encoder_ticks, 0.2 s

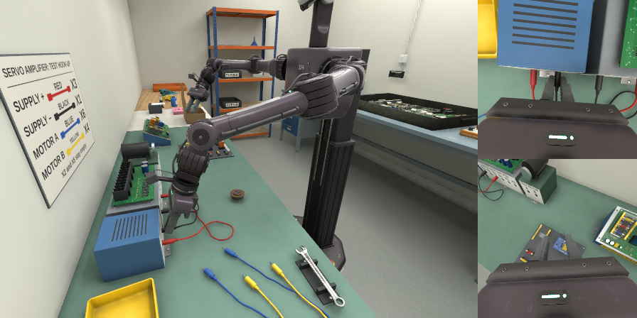R joints 86 84 -84 108 -50 7 82, 554 -323 225, 55 38 -74, 58 -82 0, 32. L joints 86 40 -108 55 -50 1 111, 699 358 60, 39 1 -92, 2 -100 0, 12. Torso joints 728. Base. Camera 661 892 505, -27 -87 -43, -96 29 0
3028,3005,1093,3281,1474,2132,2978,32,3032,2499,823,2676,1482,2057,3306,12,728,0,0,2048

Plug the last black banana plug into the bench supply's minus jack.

3028,3005,1093,3280,1474,2132,2978,32,3032,2503,824,2682,1484,2054,3306,27,728,0,0,2048
